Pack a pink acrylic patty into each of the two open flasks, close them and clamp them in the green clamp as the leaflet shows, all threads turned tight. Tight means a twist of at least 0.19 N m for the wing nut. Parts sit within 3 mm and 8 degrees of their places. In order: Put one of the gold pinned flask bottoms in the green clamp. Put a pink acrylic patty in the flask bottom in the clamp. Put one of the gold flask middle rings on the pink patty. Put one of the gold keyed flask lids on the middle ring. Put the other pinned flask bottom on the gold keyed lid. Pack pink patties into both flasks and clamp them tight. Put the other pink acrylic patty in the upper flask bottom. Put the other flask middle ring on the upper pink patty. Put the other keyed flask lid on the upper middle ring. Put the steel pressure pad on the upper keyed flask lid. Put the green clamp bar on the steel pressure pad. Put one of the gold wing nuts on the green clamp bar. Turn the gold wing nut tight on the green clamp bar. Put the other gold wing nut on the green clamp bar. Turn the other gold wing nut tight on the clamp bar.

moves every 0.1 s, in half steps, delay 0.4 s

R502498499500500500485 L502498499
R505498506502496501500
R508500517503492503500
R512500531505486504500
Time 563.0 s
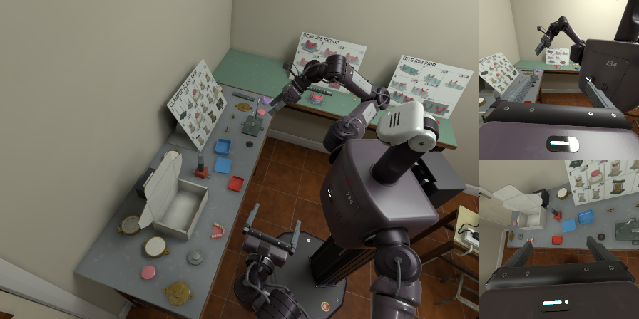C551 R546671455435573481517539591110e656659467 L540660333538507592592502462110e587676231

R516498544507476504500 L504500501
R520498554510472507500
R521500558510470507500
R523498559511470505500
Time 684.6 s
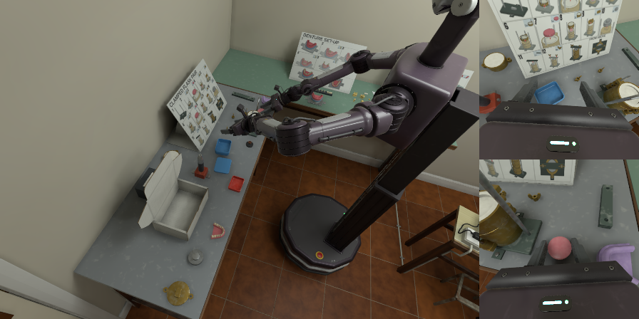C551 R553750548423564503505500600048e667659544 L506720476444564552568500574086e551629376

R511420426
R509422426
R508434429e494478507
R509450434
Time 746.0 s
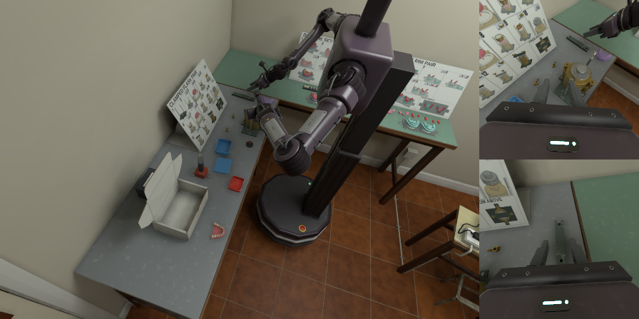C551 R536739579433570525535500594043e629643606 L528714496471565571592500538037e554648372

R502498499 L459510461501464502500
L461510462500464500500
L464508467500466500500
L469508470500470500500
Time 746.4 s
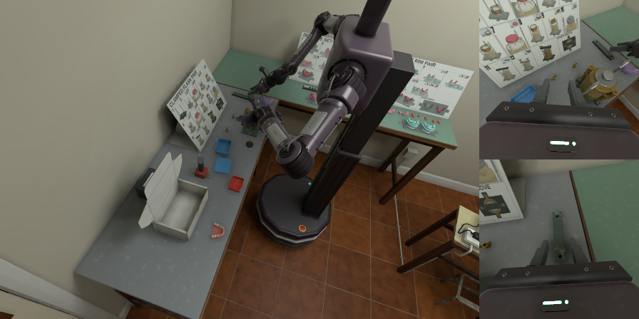C551 R536744579434571525536500593043e627646605 L519716489454565561580500560037e556649371

L478508477500478500500
L485504485499486502500
L494500492
L501500496500498500500
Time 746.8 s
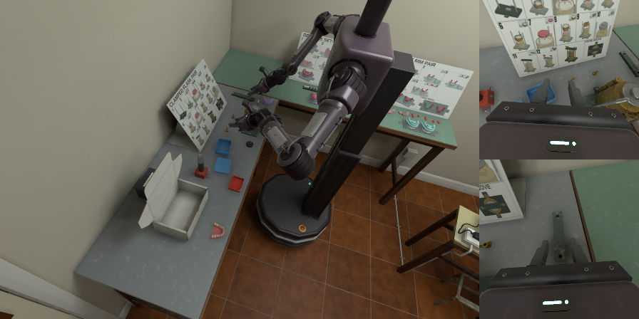C551 R536744579434571525536500593043e627646605 L509719481439564547561500579037e557651372

hold
hold
hold
hold
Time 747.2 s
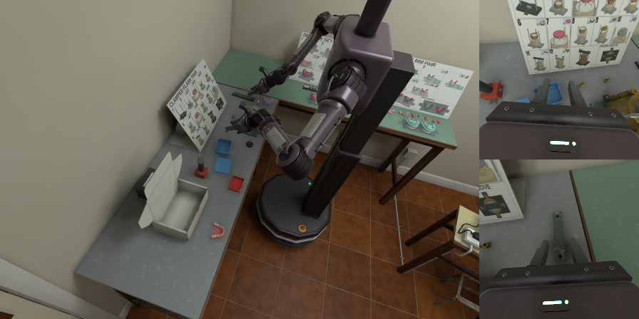C551 R536744579434571525536500593043e627646605 L505720478434564539551500586037e557653373

hold
L502498501
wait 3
R489512503e480504496
R477524506
R466534509
R463540512
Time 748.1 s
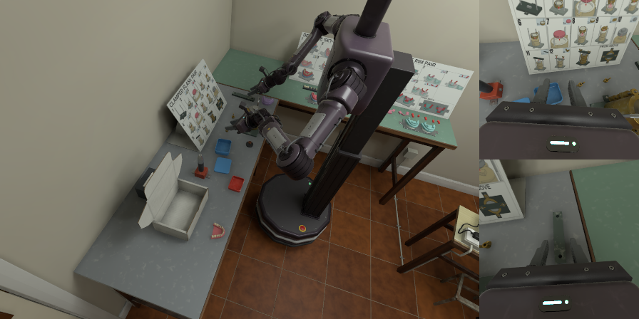C551 R536744579434571525536500593043e627646605 L505720478434564539551500586037e557653373

R470532510
R479522507
R491510504
hold
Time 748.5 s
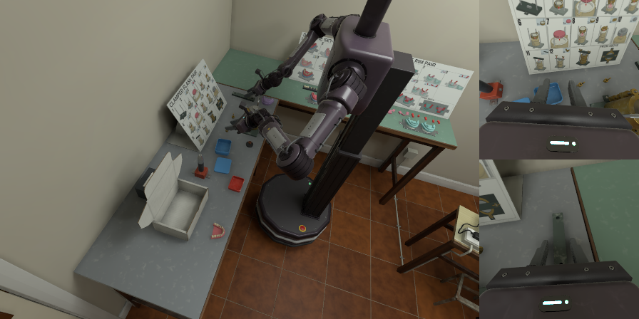C551 R530750581434571525536500593043e622648603 L505720478434564539551500586037e557653373

hold
R502498499500500500460
R502498499500500500460
R501498498500500500460
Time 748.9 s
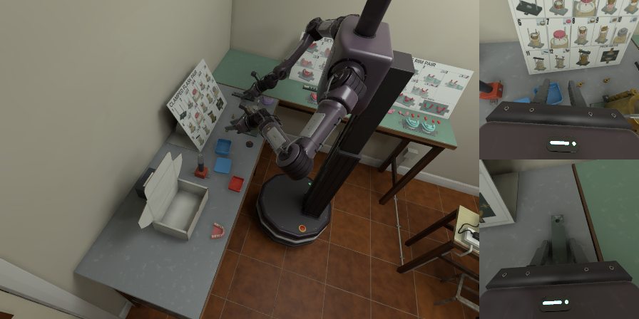C551 R526755583434571525536500593043e618652601 L505720478434564539551500586037e557653373

hold
R502498501502500501471
hold
hold
hold
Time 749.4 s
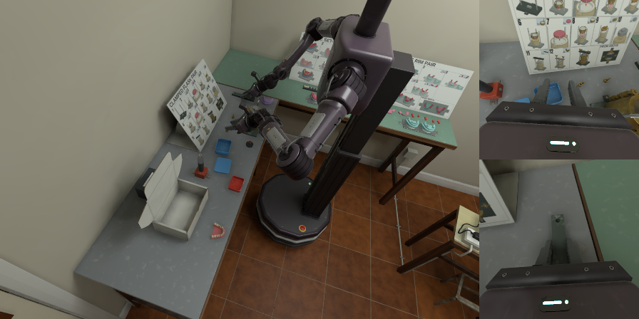C551 R526755583434571525536500593028e618652601 L505720478434564539551500586037e557653373

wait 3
R501480498
R501462496
R501450488499492502500
R505448476499482502500
R506450464500474500500
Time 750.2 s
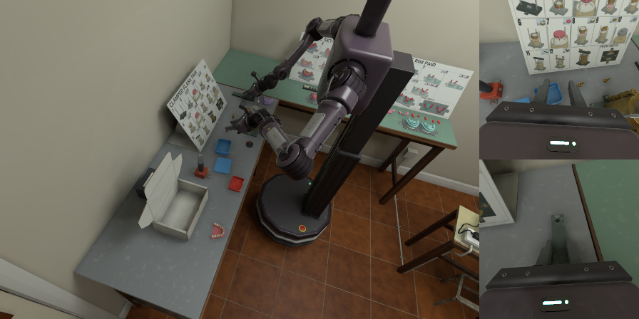C551 R526755583434571526536500593028e618652601 L505720478434564539551500586037e557653373

R508454457500468500500
R507458454499466502500
R508458452499464502500
R510458451500464500500
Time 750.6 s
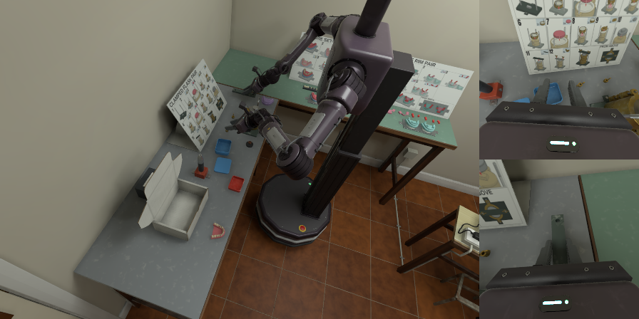C551 R527745579432571519527500596028e622647604 L505720478434564539551500586037e557653373

R509458453500464500500
R509458453500466500500
R509458453499466502500
R511460453499464502500
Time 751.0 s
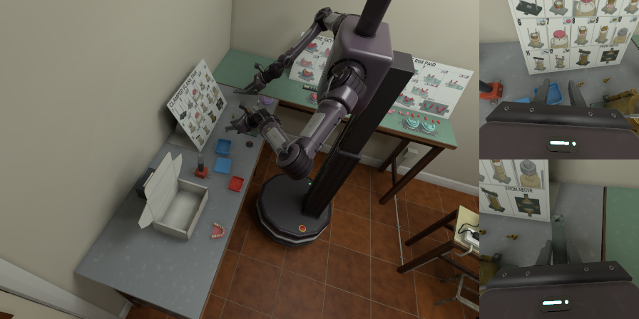C551 R528735568429571498497500600028e627640607 L505720478434564539551500586037e557653373

R512460451500464500500
R512462449500466500500
R512464449500466500500
R512466449500466500500
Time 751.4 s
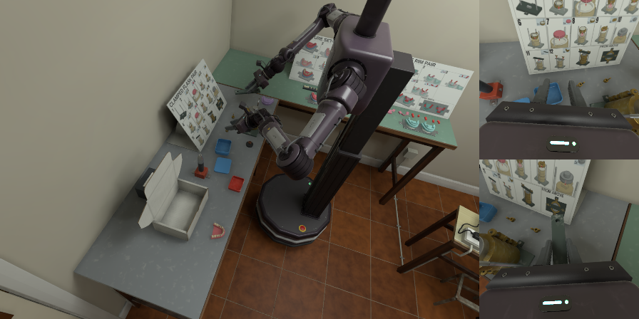C551 R530726557432570479470500596028e630635608 L505720478434564539551500586037e557653373

R513468448500464500500e481488501
R515470446499464502500
R515472446499466502500 L502500499
R515474446500466500500
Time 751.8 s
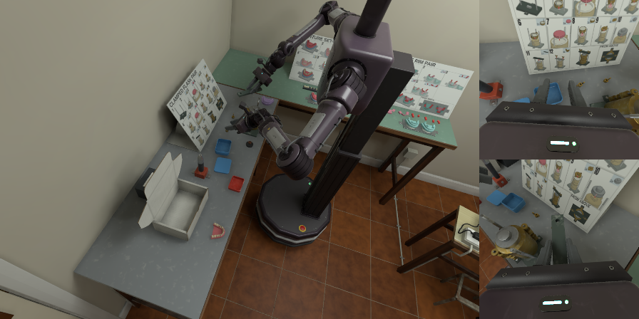C551 R532720548439571464449500586028e631633608 L505720478434564539551500586037e557653373

R515474446500464500500
R516476444500464500500
R516476444500466500500
R517478447500468500500
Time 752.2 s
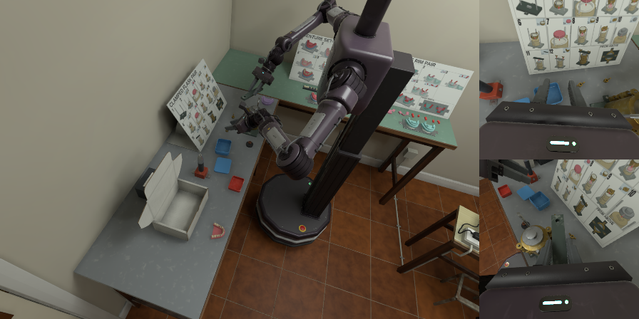C551 R535714536451571449428500569028e627631608 L505720478434564539551500586037e557653373

R516482453500470500500
R513494462500476500500
R510508474499482502500
R509518484498490501500
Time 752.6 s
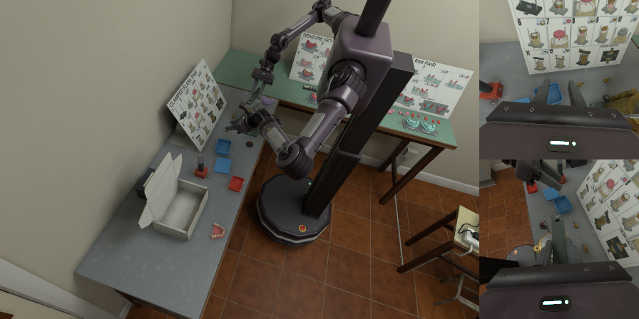C551 R538709524467571438412500547028e620631607 L505720478434564539551500586037e557653373

R504522495
R502514499
R502502501500500500500
hold
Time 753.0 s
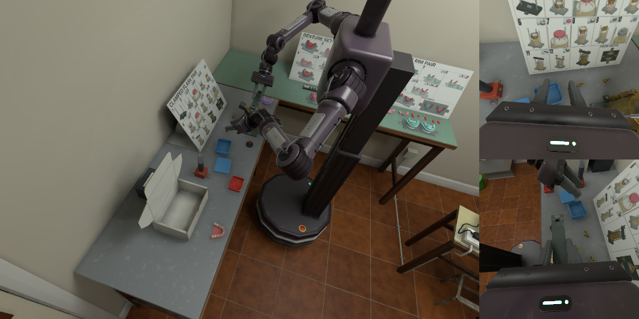C551 R540709516477571433405500532028e612632606 L505720478434564539551500586037e557653373

hold
R502500501
R502504501
R504508499
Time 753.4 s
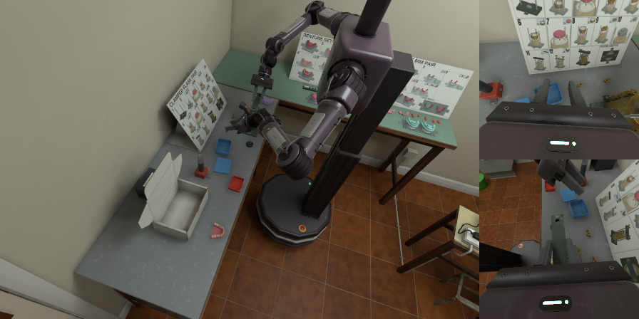C551 R540712516478570433405500531028e611633605 L505720478434564539551500586037e557653373

R504508499e490498497
R502508501
R500508500
R502508499
R502508499
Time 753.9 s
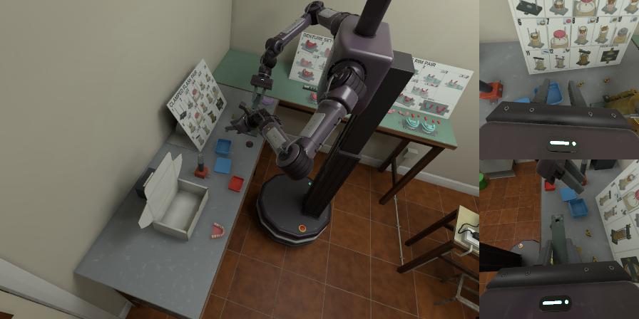C551 R540714516478570433405500531028e611634605 L505720478434564539551500586037e557653373

R502508501
R502508501
R502506501
R502506501
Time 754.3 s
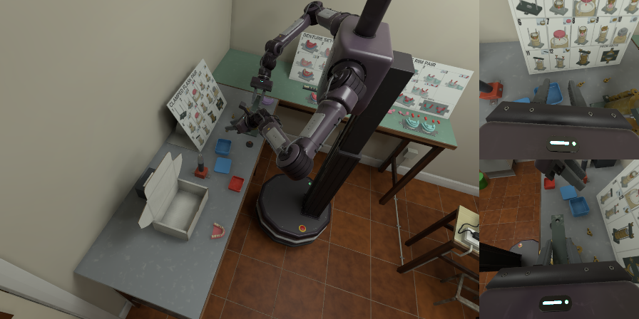C551 R540716516478570433405500531028e609634605 L505720478434564539551500586037e557653373

R502504499
hold
hold
R502500499500500500510
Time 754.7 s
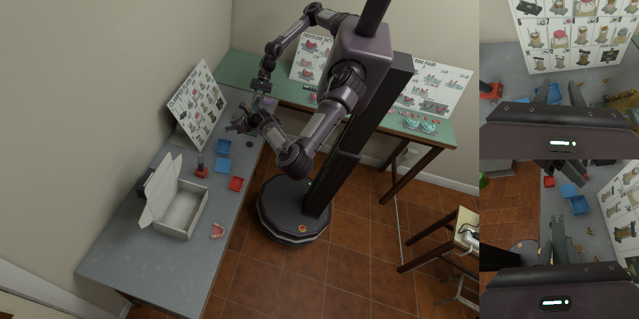C551 R540719516478570433405500531028e609635604 L505720478434564539551500586037e557653373

hold
hold
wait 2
R502500501
hold
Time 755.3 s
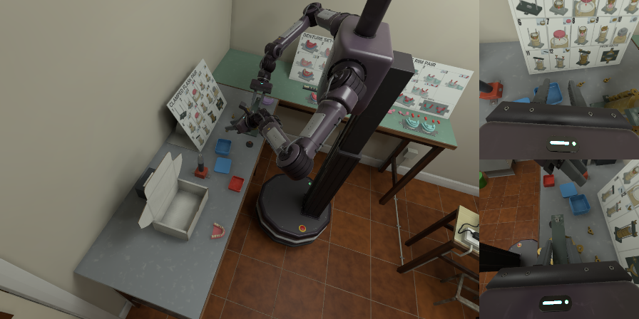C551 R540719516478570433405500531028e609635604 L505720478434564539551500586037e557653373

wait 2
R507486512 L501502502500506500494
R511470528 L500506506498512499500
R509462540500508500500 L499510510498520499500
R507462548500516500500 L499514516498528499500
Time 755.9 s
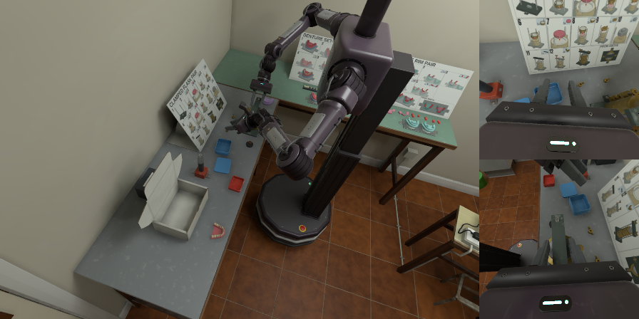C551 R540720516478570433405500531038e609636604 L505720478434564539551500586037e557653373

R502472551499526502500 L499518516498532499500
R494482548498534501500 L499518518498534499500e486490506
R492488543498536501500 L499518516496534499500
R492490541499536502500 L499520516497534497500
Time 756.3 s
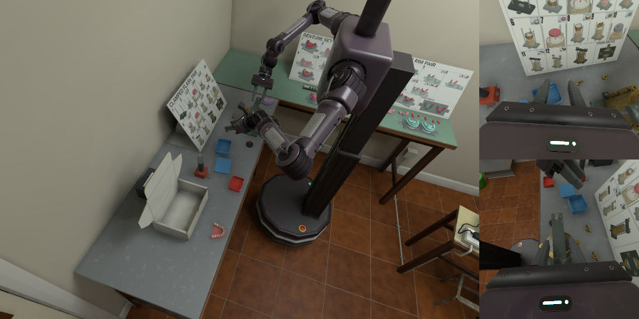C551 R541714521476570433406500534038e615632606 L505722479438565545559500581031e556652373

R494492542498536501500 L499520516499534498500
R492492543498536501500 L499518516499534498500
R492496543499538502500 L502518515497534497500
R494498542499538502500 L500516515498534499500
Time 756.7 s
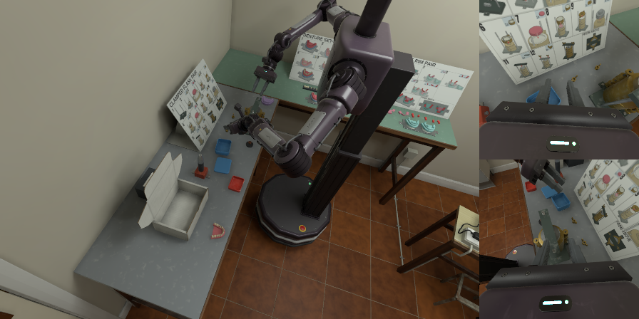C551 R540710533458569441418499557038e630629609 L505727484453567558579502561031e553650374

R494502542499536502500 L500518515498536499500
R495504540499536502500 L500520515496534499500
R495508540499536502500 L499522516496534499500
R494510542499536504500 L501528517499534498500
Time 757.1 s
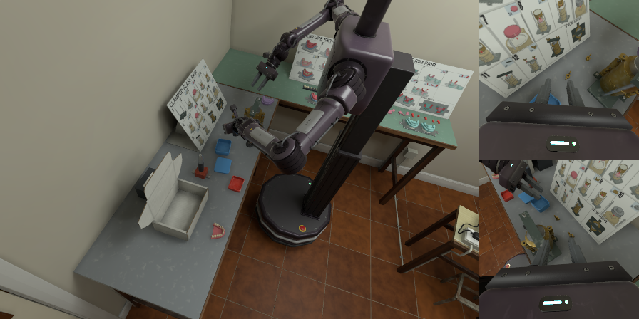C551 R538708542444568453435500576038e636628609 L504730487469568566591501542031e551650377

R497514541499536504500 L500532521499530498500
R497516541499538502500 L500534521498524499500
R497516541501538502500 L501532517498514499500
R499518541501536502500 L502526513498506499500
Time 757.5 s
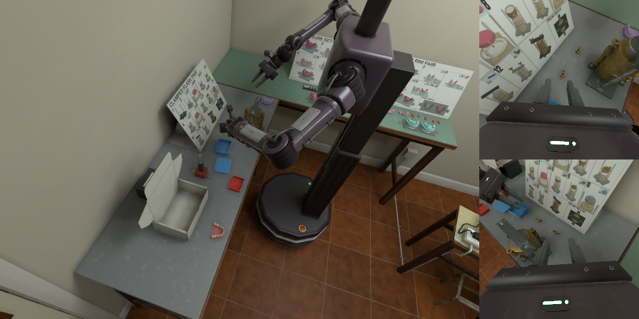C551 R537710552433567470459500591038e641628608 L504735491488570571599501516031e546651383

R499518539499536502500 L502512507
R498518537499536502500 L502502501
R498518535501534502500
R499514531501530502500e475514499
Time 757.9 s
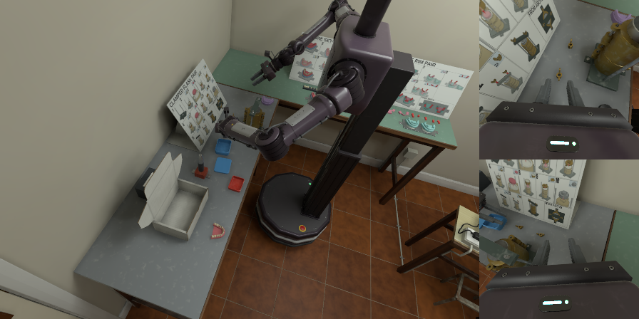C551 R535713561426566490486500599038e641629608 L504743496502570571600500498031e541654393

R502510523499522502500e479506500
R500506515499514502500
hold
hold
